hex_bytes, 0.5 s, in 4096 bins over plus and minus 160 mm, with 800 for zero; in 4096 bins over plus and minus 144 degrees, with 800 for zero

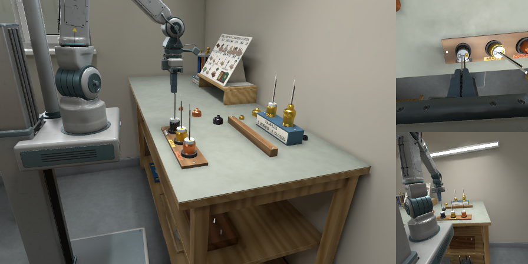R -89 242 995, 0 100 1, 32 1 -95, 2. Base. Camera 432, 1 39 92, 100 -2 0

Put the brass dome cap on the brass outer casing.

8028007D9800800800C44800800800
